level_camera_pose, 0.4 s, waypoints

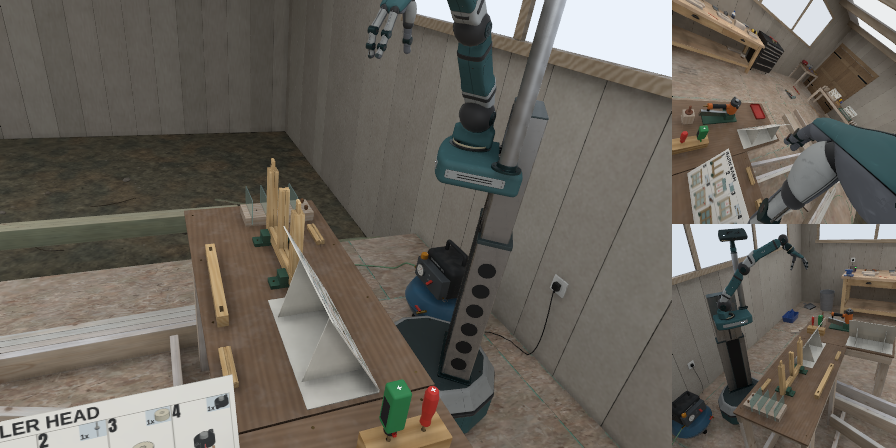R 131 143 1009, 1 100 0, -63 0 -78, 96, tips 15 -12 123, 21 106 124, 4 106 125. Base. Camera 929, 4 49 87, 100 -9 0
R533536502501600500437500422096t500500500i500500500m500500500 B500500500

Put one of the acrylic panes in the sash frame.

R532536503501600499437500422096 B552497433
